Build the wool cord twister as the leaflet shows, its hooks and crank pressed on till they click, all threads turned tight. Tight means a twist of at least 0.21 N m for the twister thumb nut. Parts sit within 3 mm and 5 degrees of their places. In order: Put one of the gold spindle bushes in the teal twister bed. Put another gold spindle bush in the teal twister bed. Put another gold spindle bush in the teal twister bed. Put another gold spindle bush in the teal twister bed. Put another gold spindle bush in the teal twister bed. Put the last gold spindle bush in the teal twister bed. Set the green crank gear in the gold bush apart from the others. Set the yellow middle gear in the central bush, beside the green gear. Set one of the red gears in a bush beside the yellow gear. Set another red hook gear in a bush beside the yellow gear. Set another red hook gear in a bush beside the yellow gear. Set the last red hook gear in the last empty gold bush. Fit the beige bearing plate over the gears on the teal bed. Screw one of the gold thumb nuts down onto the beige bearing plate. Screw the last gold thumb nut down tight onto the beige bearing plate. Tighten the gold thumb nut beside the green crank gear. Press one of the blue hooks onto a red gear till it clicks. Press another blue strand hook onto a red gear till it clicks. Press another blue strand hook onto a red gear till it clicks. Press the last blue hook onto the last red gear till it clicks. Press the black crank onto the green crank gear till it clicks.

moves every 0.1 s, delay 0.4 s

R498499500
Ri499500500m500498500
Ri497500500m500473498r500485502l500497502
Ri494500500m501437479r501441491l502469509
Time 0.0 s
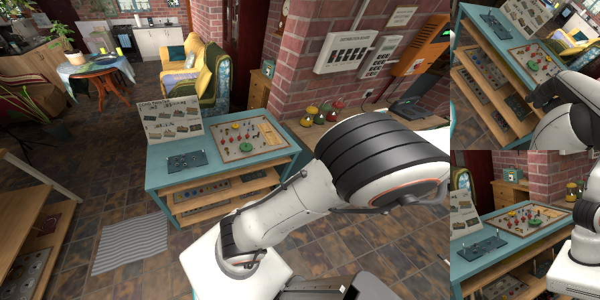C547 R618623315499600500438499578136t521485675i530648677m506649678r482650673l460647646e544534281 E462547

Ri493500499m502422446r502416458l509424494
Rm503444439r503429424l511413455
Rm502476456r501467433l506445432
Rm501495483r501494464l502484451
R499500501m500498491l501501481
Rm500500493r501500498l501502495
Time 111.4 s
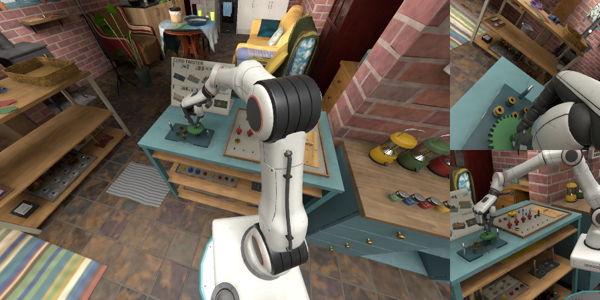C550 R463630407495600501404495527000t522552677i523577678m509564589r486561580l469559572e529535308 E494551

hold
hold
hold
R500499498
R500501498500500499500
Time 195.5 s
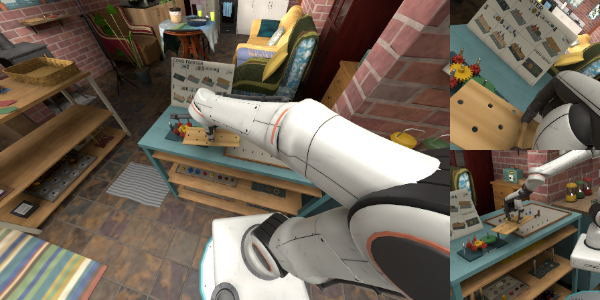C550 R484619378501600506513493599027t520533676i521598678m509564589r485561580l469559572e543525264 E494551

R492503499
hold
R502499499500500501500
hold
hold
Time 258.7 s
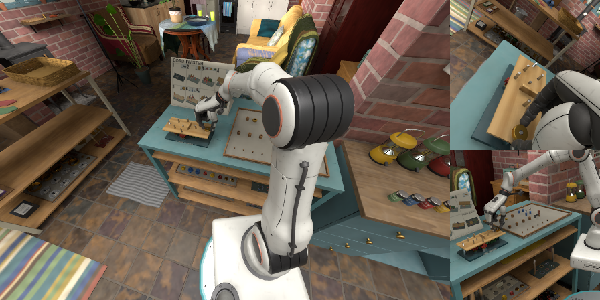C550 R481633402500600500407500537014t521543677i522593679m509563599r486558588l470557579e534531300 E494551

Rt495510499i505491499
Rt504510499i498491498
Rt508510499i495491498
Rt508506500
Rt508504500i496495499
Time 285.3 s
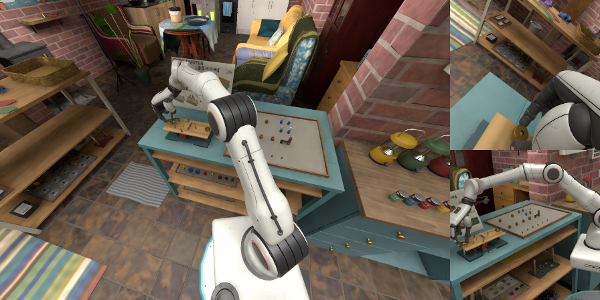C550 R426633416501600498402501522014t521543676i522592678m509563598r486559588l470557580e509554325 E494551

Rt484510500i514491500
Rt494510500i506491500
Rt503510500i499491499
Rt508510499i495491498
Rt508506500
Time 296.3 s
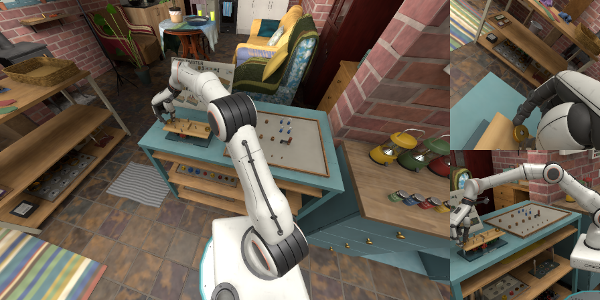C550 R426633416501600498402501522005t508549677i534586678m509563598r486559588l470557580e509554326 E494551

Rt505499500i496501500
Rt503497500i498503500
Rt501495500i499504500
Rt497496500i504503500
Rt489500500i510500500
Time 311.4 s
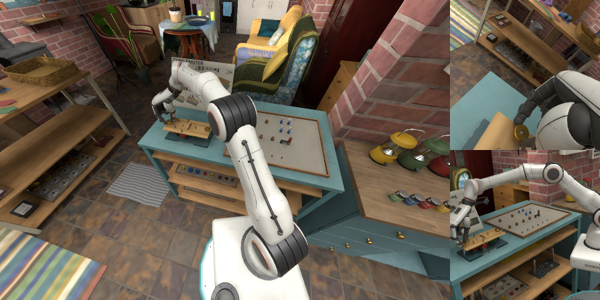C550 R426634416501600498402501522007t510548677i531589678m510563599r486559588l469557580e509554326 E494551

Rt504499499i498503500
Rt502496499i499505500
Rt499496500i501505500
Rt493498500i508502500
Rt485503500i514497500
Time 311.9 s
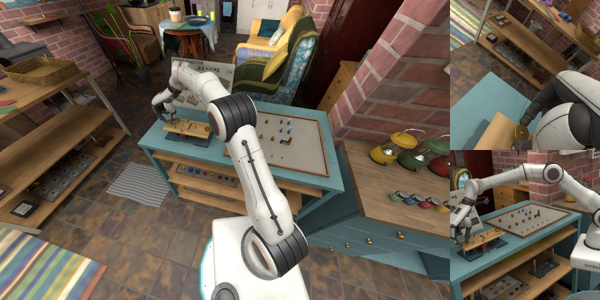C550 R426633416501600498402501522011t520545677i522592678m510563599r486559588l469557580e509554326 E494551

Rt482509500i517492500
Rt486510500i512491500
Rt496510500i505491500
Rt504510500i498491499
Rt508510499i495491498
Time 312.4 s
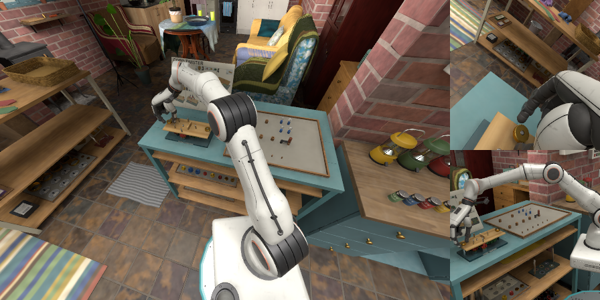C550 R426633416501600498402502522009t504547677i539591678m510563599r486559588l469557580e509554326 E494551

Rt508506500i495495499
Rt508504500
R500499499t509503499i495497498
Rt510503499i494497498
Rt512504498i493498498
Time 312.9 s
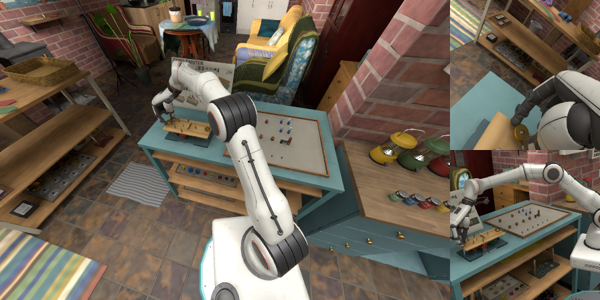C550 R426633416501600498402502522000t503554677i539583678m510563599r486559588l469557580e509554326 E494551

Rt513505498i492497498
Rt513506498i492496498
Rt512507498i493495498
Rt511509498i495494498
Rt506500499i497502500
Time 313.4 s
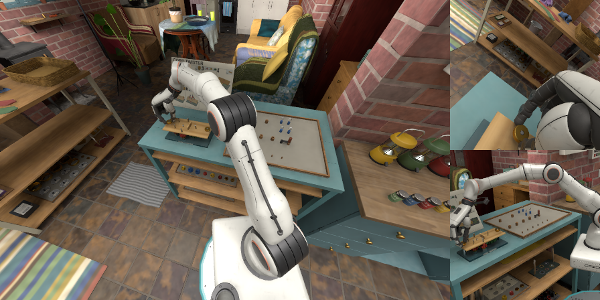C550 R426634416501600498402502522008t512547677i529589678m510563599r486559588l469557580e509554326 E494551

Rt503497499i498505500
Rt501496499i500506500
Rt496498500i505504500
Rt488501500i512499500
Rt482507500i517493500
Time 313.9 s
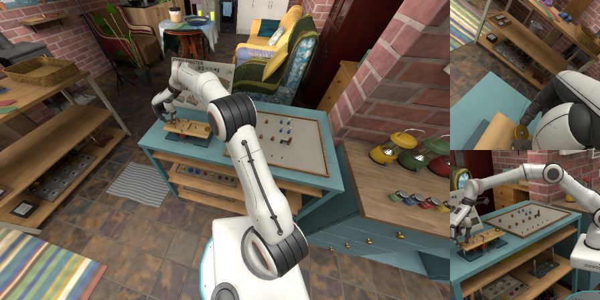C550 R426634416501600498402501522013t521544677i522593678m510563599r486559588l469557580e509554326 E494551

Rt483510500i515491500
Rt492510500i508491500
Rt501510500i499491499
Rt507510499i495490498
Rt509507500i495493499
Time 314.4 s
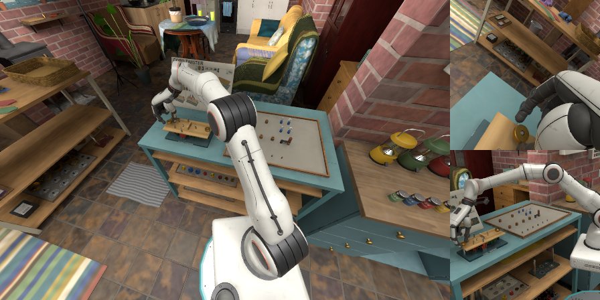C550 R426633416501600498402502522009t503547677i539591678m510563599r486559588l469557580e509554326 E494551

Rt508505500i496496499
Rt509504500i496497499
Rt510504499i495498498
Rt512504498i494498498
Rt512504498i492498498
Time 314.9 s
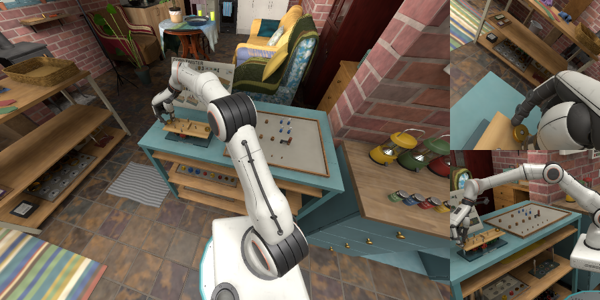C550 R426633416501600498402502522000t503553677i538583678m510563599r486559588l469557580e509554326 E494551

Rt513505498i492497498
Rt513507498i492495498
Rt512508497i494494498
Rt507500499i496502500
Rt504498499i498504500
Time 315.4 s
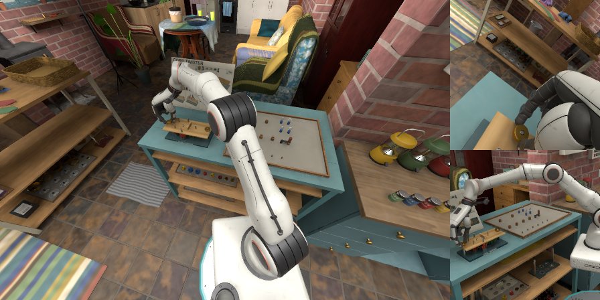C550 R426634416501600498402502522008t512547677i529589678m510563599r486559588l469557580e509554326 E494551

Rt501496500i499506500
Rt498497500i502504500
Rt491500500i509501500
Rt484505500i515495500
Rt482509500i517491500
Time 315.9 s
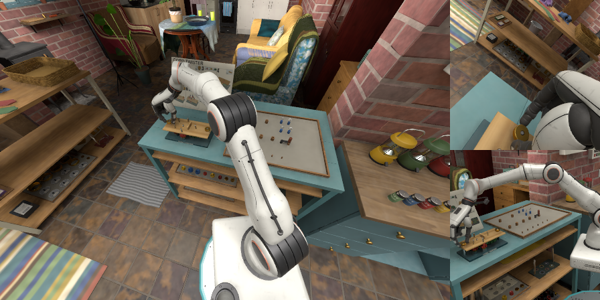C550 R426633416501600498402501522016t521542677i522595678m510563599r486559588l469557580e509554326 E494551

Rt488510500i511491500
Rt498510499i503492499
Rt505510499i496491498
Rt508509499i494491498
Rt508505500i496495499
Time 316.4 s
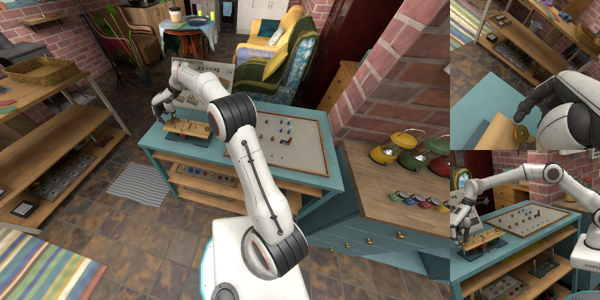C550 R426633416501600498402502522006t501549677i541588678m510563599r486559588l469557580e509554326 E494551

Rt508504500i496497499
Rt510504500i496497499
Rt511504499i494498498
Rt512504498i493498498
Rt513504498i492497498
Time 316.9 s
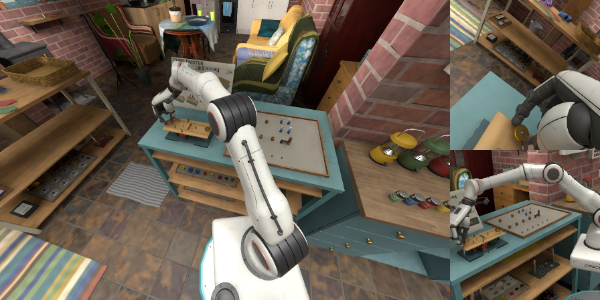C550 R426633416501600498402502522000t504553677i538584678m510563599r486559588l469557580e509554326 E494551

Rt513506498i492496498
Rt512507498i493495498
Rt510509498
Rt505499499i497503500
Rt503496499i499505500
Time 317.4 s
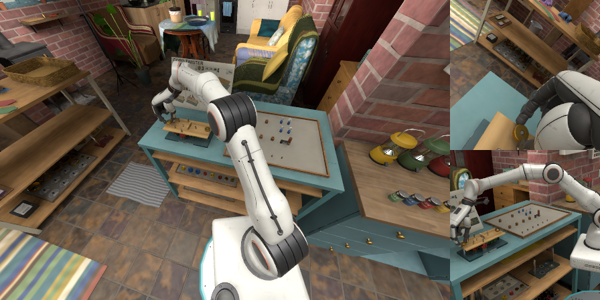C550 R426634416501600498402501522010t515546677i526590678m510563599r486559588l469557580e509554326 E494551

Ri500506500
Rt495498500i506503500
Rt486503500i513498500
Rt481508500i517493500
Rt484510500i514491500
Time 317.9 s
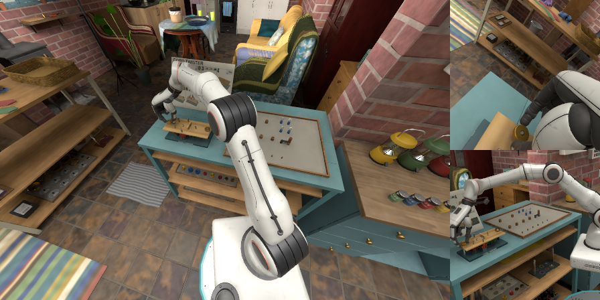C550 R426633416501600498402501522016t521542676i522595677m510563599r486559588l469557580e509554326 E494551

Rt494509500i506491500
Rt503510500i498491499
Rt508510499i494490498
Rt509506500i495494499
hold
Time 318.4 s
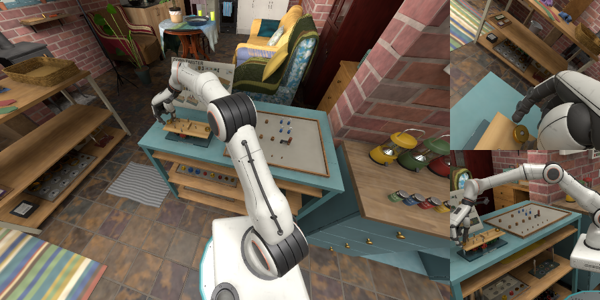C550 R426633416501600498402502522002t500552677i542586678m510563599r486559588l469557580e509554326 E494551

Rt509504500i496497499
Rt510504499i495497498
Rt512504498i493498498
Rt513504498i492497498
Rt513505498i492496498
